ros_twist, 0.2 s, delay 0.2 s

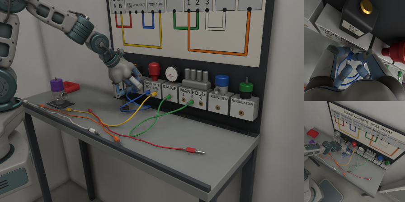R 631 66 95, 58 -1 -82, -8 -100 -5, 30, tips 0 -29 160, 2 0 152, 0 20 124, -21 0 124. Base. Camera 61 -771 431, 57 74 -36, 78 -63 -5

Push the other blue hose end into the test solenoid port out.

twist: {linear: {x: -0.002, y: 0.002, z: 0.001}, angular: {x: 0.00, y: 0.00, z: 0.00}}
gripper: {position: 0.040}
thumb: {thumb_x: 0.000, thumb_y: -0.014, thumb_z: 0.006}
index: {index_x: 0.000, index_y: 0.000, index_z: 0.000}
middle: {middle_x: 0.000, middle_y: 0.000, middle_z: 0.000}
ring: {ring_x: 0.000, ring_y: 0.000, ring_z: 0.000}
cmd_vel: {linear: {x: 0.000, y: 0.000}, angular: {z: 0.00}}
